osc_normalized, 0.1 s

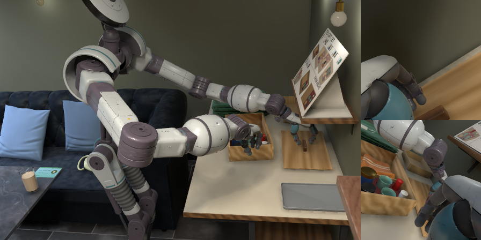R 656 -104 175, 11 20 -97, 45 86 23, 25, tips 22 35 154, 30 81 154, 6 81 154. L 920 174 56, 17 0 -99, -99 -1 -17, 35, tips 21 -30 153, 30 -86 154, 6 -86 154. Base. Camera 677 -1515 1025, -21 87 -44, 98 18 -9

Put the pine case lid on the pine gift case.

[0.000, 0.000, 0.000, 0.000, 0.000, 0.000, 0.58, 0.000, 0.000, 0.000, 0.000, 0.000, 0.000, 0.000, 0.000, 0.000, 0.000, -0.001, -0.035, 0.000, 0.000, 0.000, 0.40, 0.000, 0.000, 0.000, 0.000, 0.000, 0.000, 0.000, 0.000, 0.000, 0.000, 0.000, 0.000]
